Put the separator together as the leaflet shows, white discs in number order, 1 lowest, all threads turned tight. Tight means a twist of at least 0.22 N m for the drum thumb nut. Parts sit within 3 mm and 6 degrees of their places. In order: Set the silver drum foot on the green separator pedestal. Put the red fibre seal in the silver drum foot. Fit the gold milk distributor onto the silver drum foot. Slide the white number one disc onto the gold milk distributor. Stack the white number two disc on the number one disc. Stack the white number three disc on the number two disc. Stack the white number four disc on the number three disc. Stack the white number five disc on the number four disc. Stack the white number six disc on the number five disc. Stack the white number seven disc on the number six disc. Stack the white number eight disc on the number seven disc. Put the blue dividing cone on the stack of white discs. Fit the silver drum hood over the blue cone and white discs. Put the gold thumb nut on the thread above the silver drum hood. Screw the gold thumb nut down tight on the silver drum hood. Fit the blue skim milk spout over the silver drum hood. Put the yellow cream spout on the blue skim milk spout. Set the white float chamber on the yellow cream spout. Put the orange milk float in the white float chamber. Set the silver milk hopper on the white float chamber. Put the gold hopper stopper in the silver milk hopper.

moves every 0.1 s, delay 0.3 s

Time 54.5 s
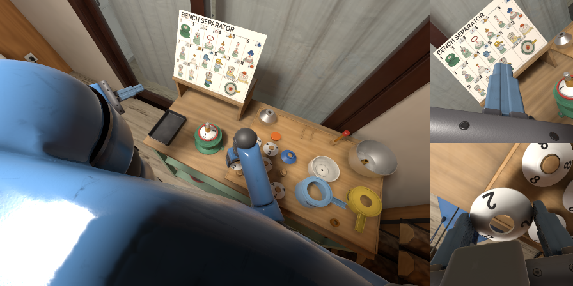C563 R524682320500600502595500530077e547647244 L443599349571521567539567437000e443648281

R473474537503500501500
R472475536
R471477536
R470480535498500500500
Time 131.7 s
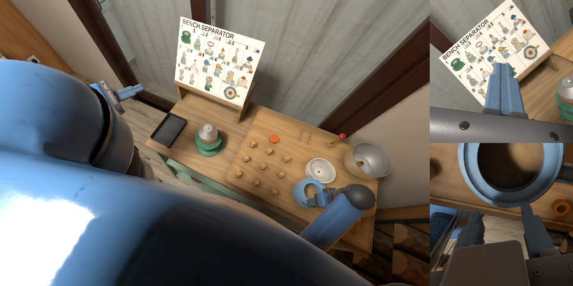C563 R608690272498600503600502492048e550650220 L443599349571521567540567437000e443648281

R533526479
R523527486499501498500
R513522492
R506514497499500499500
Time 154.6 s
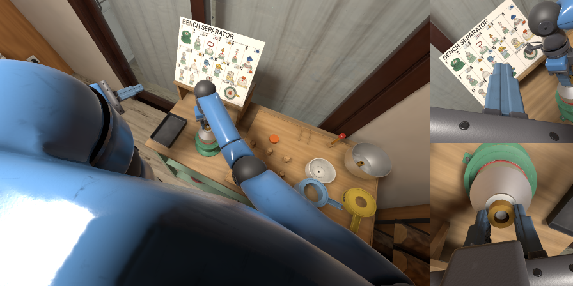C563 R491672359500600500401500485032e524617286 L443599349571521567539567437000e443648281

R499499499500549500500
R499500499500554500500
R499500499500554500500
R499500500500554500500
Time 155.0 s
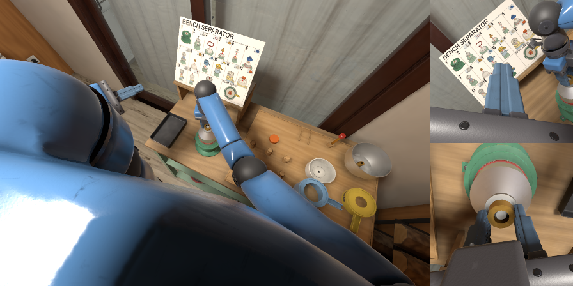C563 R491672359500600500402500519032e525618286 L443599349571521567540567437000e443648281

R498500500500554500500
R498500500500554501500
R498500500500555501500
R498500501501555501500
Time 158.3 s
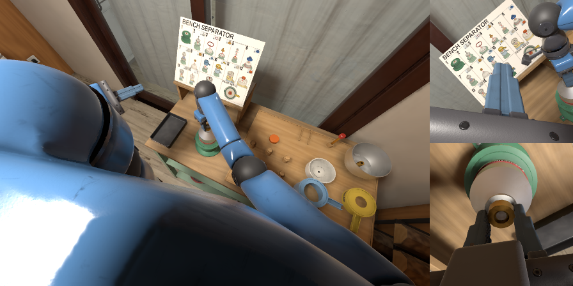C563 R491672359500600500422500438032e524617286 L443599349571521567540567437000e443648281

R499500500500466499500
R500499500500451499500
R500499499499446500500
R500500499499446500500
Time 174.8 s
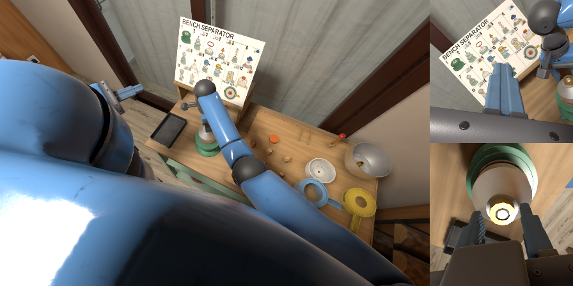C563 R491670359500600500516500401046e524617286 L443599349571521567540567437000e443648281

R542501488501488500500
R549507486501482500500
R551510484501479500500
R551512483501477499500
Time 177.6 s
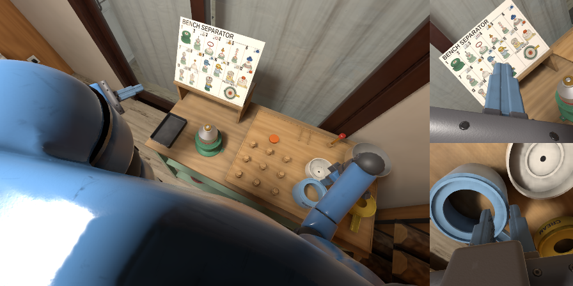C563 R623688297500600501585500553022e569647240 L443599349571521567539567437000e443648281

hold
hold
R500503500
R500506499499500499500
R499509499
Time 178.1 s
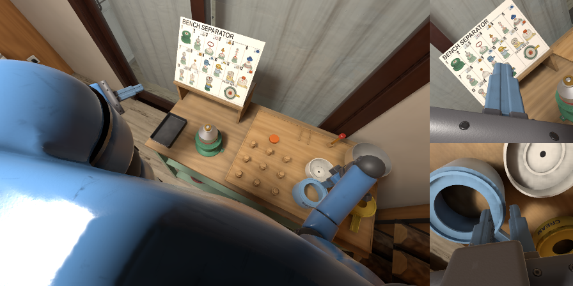C563 R624690296500600500584500554022e570647239 L443599349571521567540567437000e443648281

R499511500
R500512500
R500512500500500500478
R500509500
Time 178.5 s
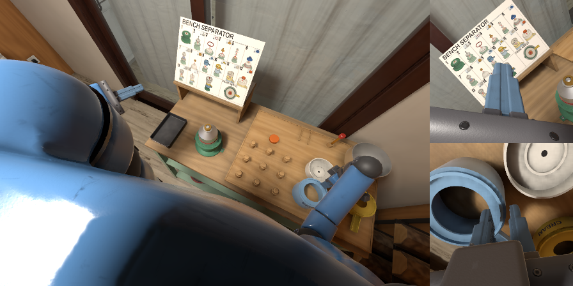C563 R624692295501600500584500554022e569647239 L443599349571521567539567437000e443648281

R500504500
hold
hold
hold
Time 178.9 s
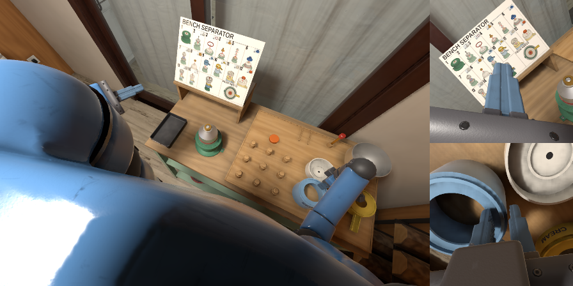C563 R624697295501600499584500554022e569647238 L443599349571521567539567437000e443648281

R500491500
R499482500
R492473504501500499500
R483467509503500498500
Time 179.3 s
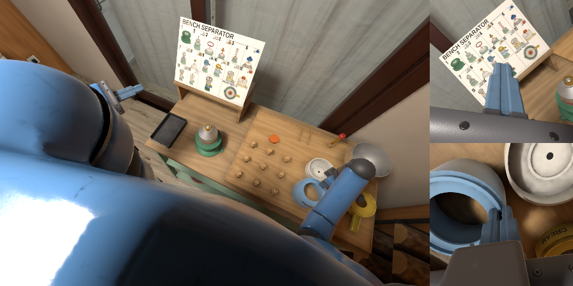C563 R624698295501600499584500554004e569647238 L443599349571521567540567437000e443648281

R473465516506500496500
R466467523509499494500
R462471528511499494500
R461474531512500496500
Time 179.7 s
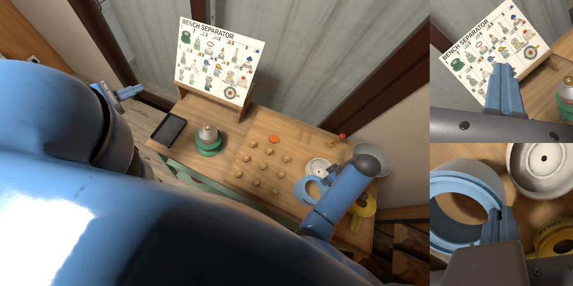C563 R620687297503600502584497554004e567648238 L443599349571521567539567437000e443648281

R461477533512500497500
R461479535512499499500
R461480536511499500500
R460481537509499501500
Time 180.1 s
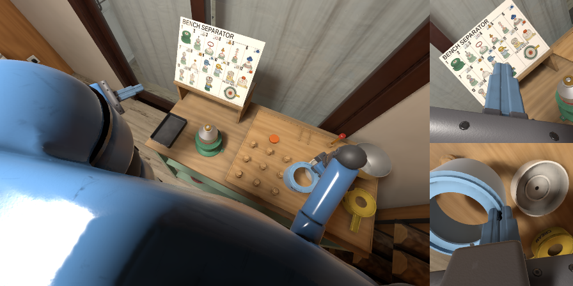C563 R605674309511598518583481553004e561649236 L443599349571521567540567437000e443648281

R459482537508498503500
R459483537507498504500
R458484537505499504500
R458485536503499504500
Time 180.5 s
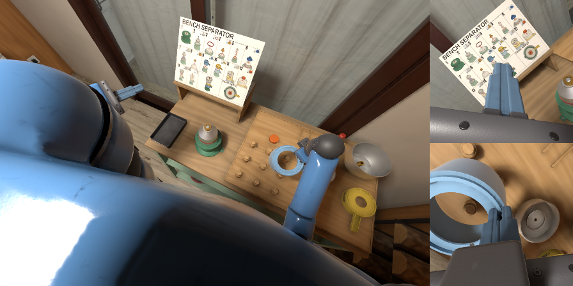C563 R587665325513594533582472549004e558648239 L443599349571521567539567437000e443648281

R457485534501499505500
R456486532500498505500
R456487531498498505500
R455488529495499504500
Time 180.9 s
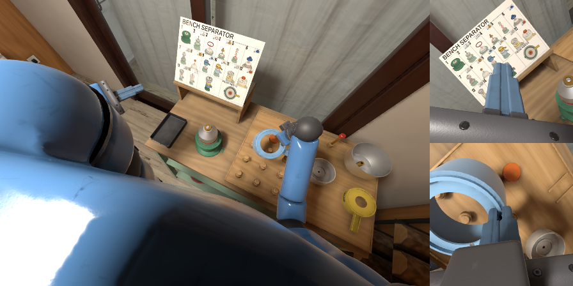C563 R569658341507591540583472549004e557646249 L443599349571521567540567437000e443648281

R453488527493499503500
R452489525491499503500
R451490521489500502500
R450492517487500501500
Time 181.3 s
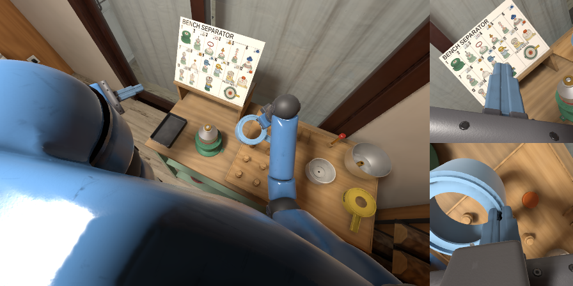C563 R549653354500593537583479551004e552640264 L443599349571521567540567437000e443648281

R448494512485500500500
R448497508484500499500
R453502504487499498500
R460508500491499498500
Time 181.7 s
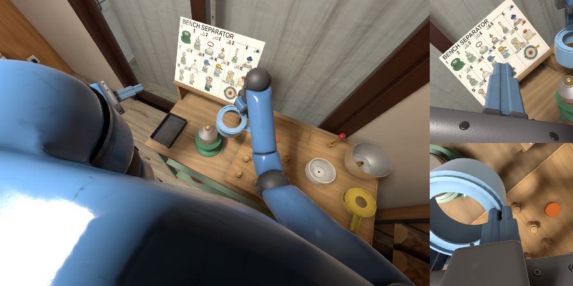C563 R530649363498597523584489554004e542627281 L443599349571521567540567437000e443648281

R474516498495500499500
R487522498
R497531499
R500536499
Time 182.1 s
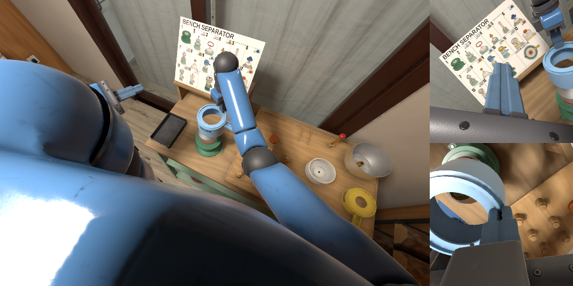C563 R507650366501600501583498556004e531613292 L443599349571521567540567437000e443648281

R501537500
R500534500
R500526499
R500516499
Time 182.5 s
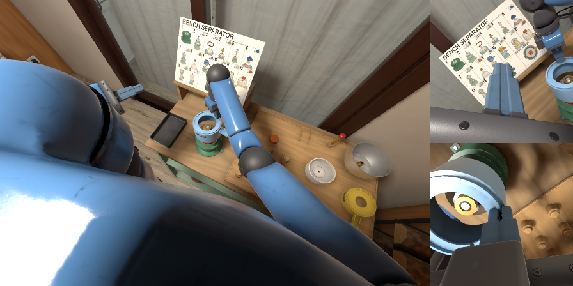C563 R503664366502600499583499555004e529614291 L443599349571521567539567437000e443648281

R500507500
hold
hold
hold
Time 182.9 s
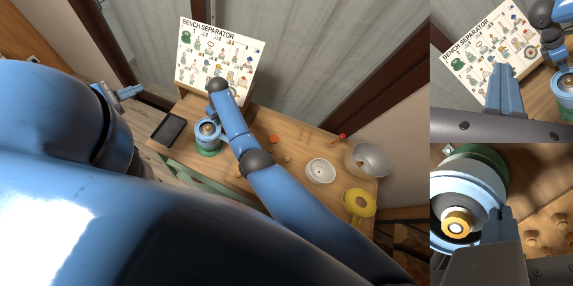C563 R503675366502600499583499555004e529614290 L443599349571521567540567437000e443648281

R501502500499500501500
R501504500498500502500
R501505501
R501505501500500501516
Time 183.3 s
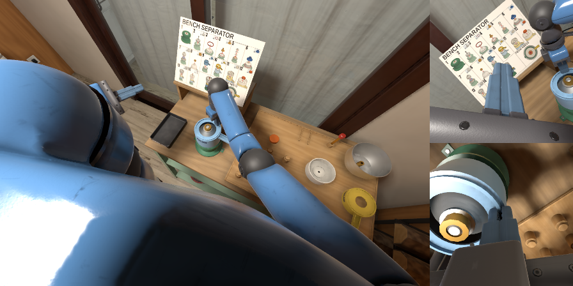C563 R503676366501600500583499555004e529614291 L443599349571521567539567437000e443648281

R500503500
R500501499
hold
hold
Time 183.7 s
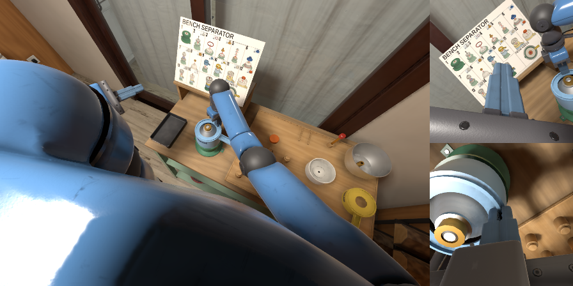C563 R504679366500600498583501555004e530613292 L443599349571521567540567437000e443648281

hold
hold
R500500500
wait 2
R500492500
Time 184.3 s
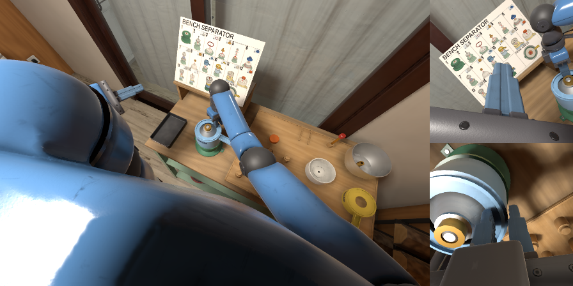C563 R504679366499600498583501555020e530613292 L443599349571521567540567437000e443648281

R501485499
R508484496500501500500
R517486491
R530491484500503500500
R541496479500505500500
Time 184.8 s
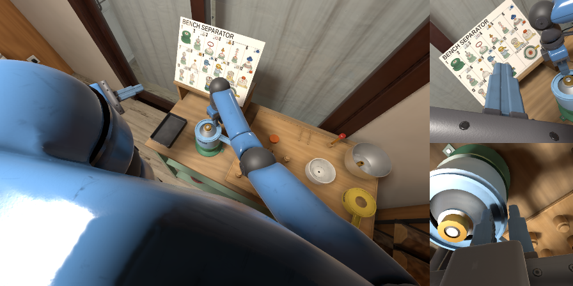C563 R504676366499600498583501555020e530614291 L443599349571521567540567437000e443648281

R547501476499507500500
R549505475499509499500
R549507474500510499500
R548508474500511499500
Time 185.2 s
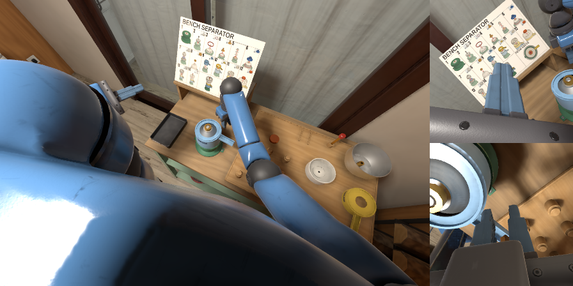C563 R516671360499600499586501551020e537624284 L443599349571521567540567437000e443648281

R547508474499511500500
R547509474499511500500
R547509475500511499500
R548509475500511499500
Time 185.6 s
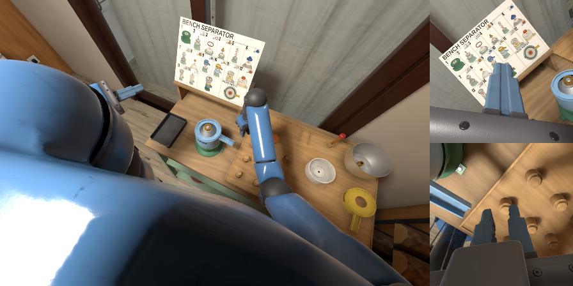C563 R537674349500600499592501538020e547635273 L443599349571521567539567437000e443648281

R547509474500511499500
R547509474500511499500
R547508474500511499500
R547508474500511500500
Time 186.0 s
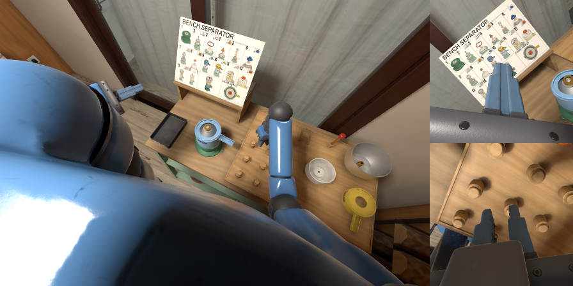C563 R558678338499600499598501522020e555641262 L443599349571521567539567437000e443648281

R547508474500511500500
R547508474499511499500
R547507474499511499500
R546507474500511499500
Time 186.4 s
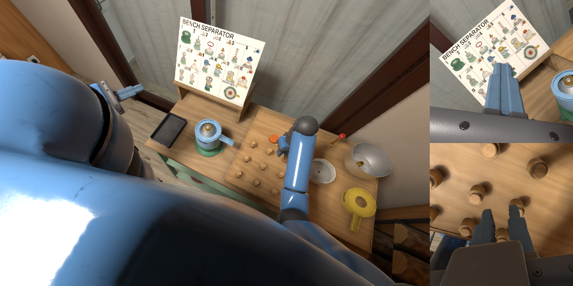C563 R579682326499600499600501505020e561645252 L443599349571521567539567437000e443648281

R546507474500511499500
R547507474500511499500
R547506474500512500500
R547506474500511500500
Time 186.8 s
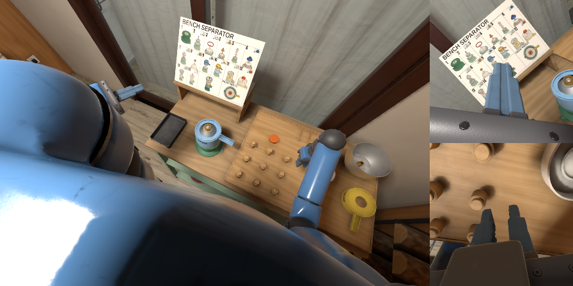C563 R600685314500600499599500488020e565646246 L443599349571521567539567437000e443648281

R547506473500511499500
R547505473500511499500
R547504474500511499500
R547504474500512499500
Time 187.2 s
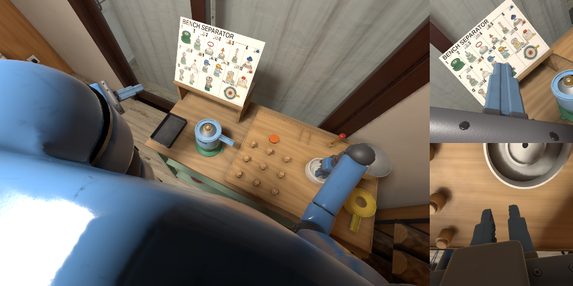C563 R620688303499600499596501471020e571646243 L443599349571521567539567437000e443648281

R547504474499512499500
R547505473499511499500
R547505473500511499500
R547504473500511499500
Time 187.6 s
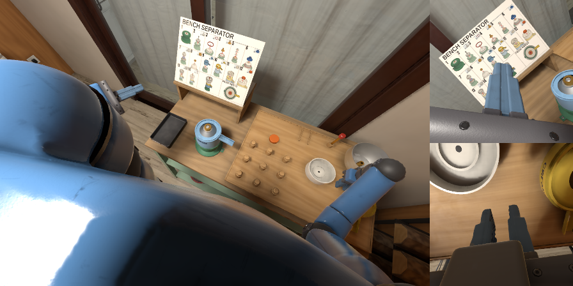C563 R641690291500600500589500455020e579644243 L443599349571521567539567437000e443648281

R547504473500510499500
R545506474500508500500
R540508477500506500500
R533510482500504499500
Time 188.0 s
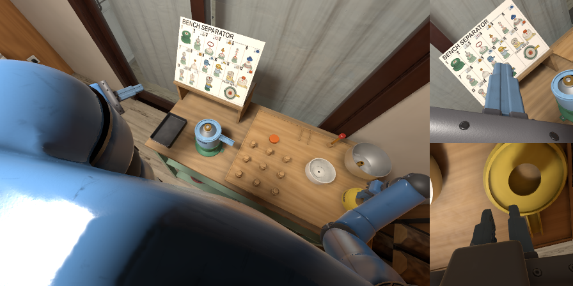C563 R662693279500600499580500440020e591639242 L443599349571521567539567437000e443648281

R521510488
R510509494
R503505499
hold
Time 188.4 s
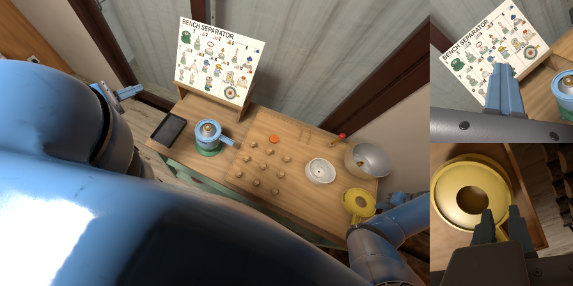C563 R679696269500600500574500433020e605632242 L443599349571521567539567437000e443648281

hold
hold
R498503502
R496507503
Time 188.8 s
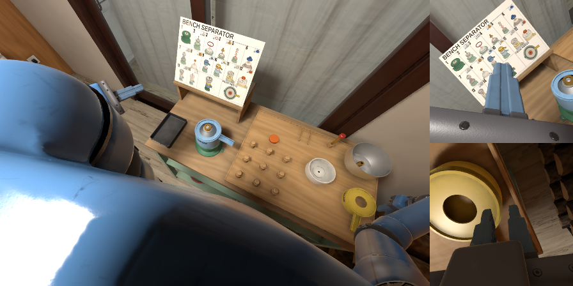C563 R682699267500600499574499433020e607630241 L443599349571521567540567437000e443648281

R497511503
R499513501501500500500
R500514500
R500514500500500500480
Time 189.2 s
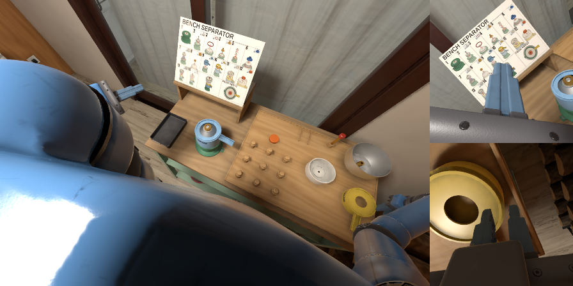C563 R681700268500600499574499433020e607630242 L443599349571521567539567437000e443648281

R500510500
R500504500
R500501500
R500500500
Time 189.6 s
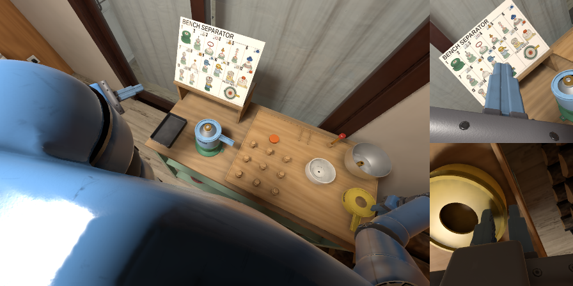C563 R681707268500600500574500433020e608629242 L443599349571521567539567437000e443648281

hold
hold
hold
hold
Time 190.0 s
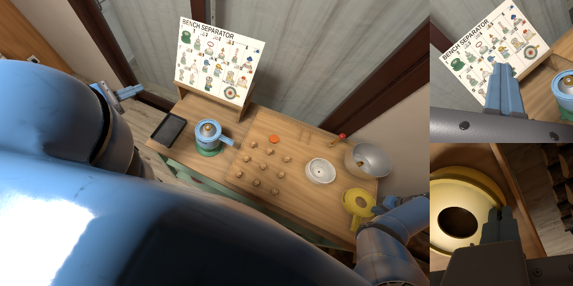C563 R681708268500600500574500433004e608629242 L443599349571521567540567437000e443648281

R500492500
R499483501
R492478504500499500500
R483475508
R471475514500497501500
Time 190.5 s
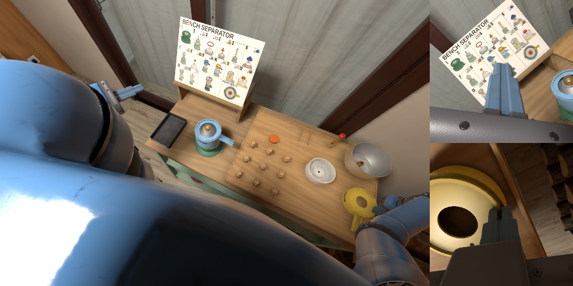C563 R681706268500600500574500433004e608629242 L443599349571521567539567437000e443648281

R461476520500494500500
R455479524501491500500
R454482525501489500500
R454484525501488499500
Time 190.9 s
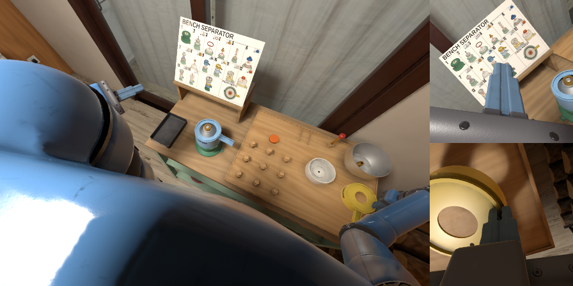C563 R672695273500600500576500435004e600635242 L443599349571521567539567437000e443648281

R454486526501488499500
R454486527501488499500
R454487528502487499500
R454487528503487498500
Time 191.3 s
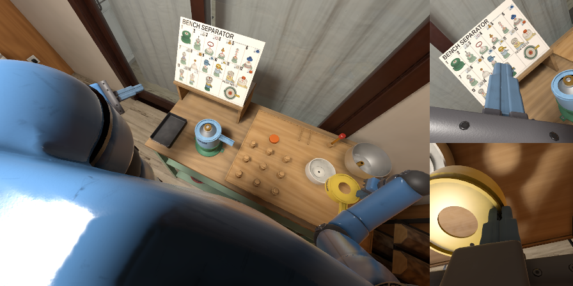C563 R652687284503600501586498449004e585642242 L443599349571521567540567437000e443648281

R454487528503487498500
R454488528502487498500
R454488528503487499500
R454488529503487499500
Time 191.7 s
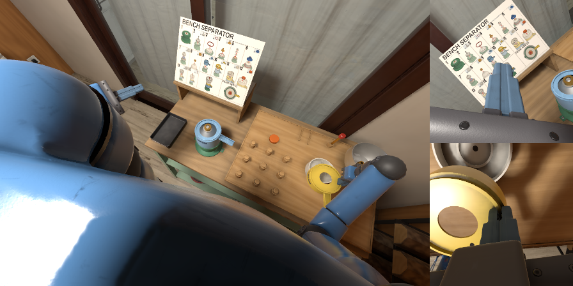C563 R632681296506600505594496466004e574646241 L443599349571521567540567437000e443648281

R454489529503487499500
R454489529503487499500
R454488529504487499500
R454488529503486500500
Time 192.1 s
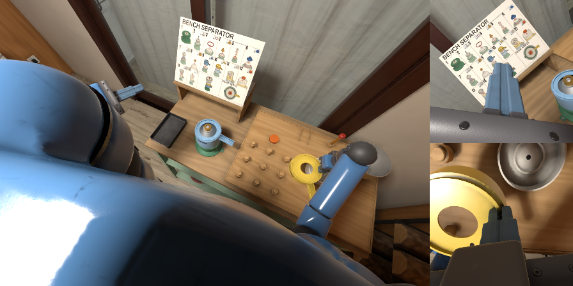C563 R611676308507599510599494485004e567647241 L443599349571521567540567437000e443648281

R454488529503486500500
R453489530503487500500
R453490529502487500500
R453489528501486500500
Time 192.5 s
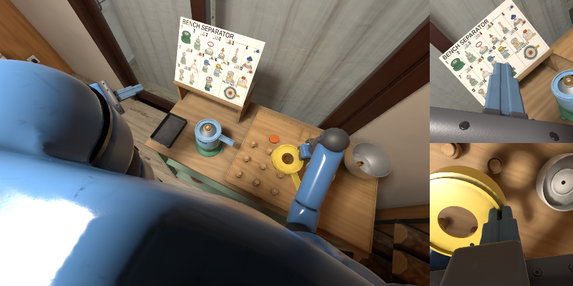C563 R591671321506599515600493505004e562647244 L443599349571521567540567437000e443648281

R453489528501486501500
R453489528501486501500
R453490527500486500500
R453490527499486500500
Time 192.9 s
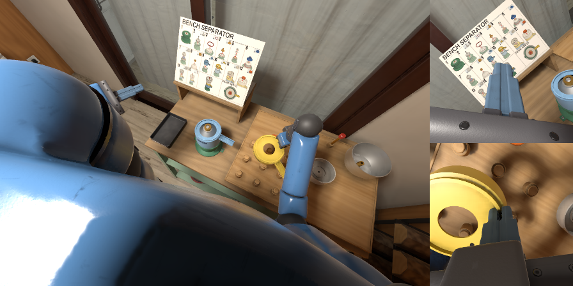C563 R570667333504598519596492525004e558646251 L443599349571521567540567437000e443648281

R453490526498486500500
R452491526497486500500
R452492525496486500500
R452492525495486499500
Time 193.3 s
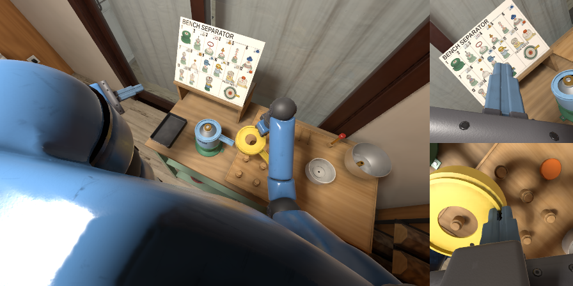C563 R550663345500598518589492545004e553641262 L443599349571521567540567437000e443648281

R452493524494486499500
R453495523494486499500
R453497523494487499500
R454500522495490499500
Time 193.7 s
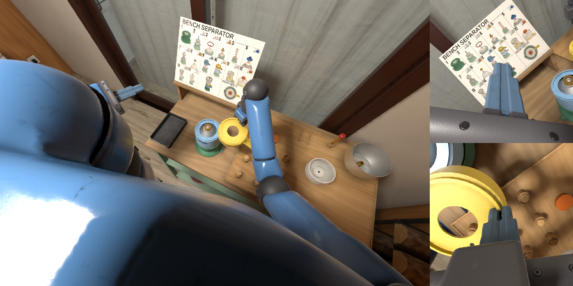C563 R528659357499599511577494563004e544633275 L443599349571521567540567437000e443648281

R458504520496493499500
R469510514498496499500
R481514509
R492515504500500501500
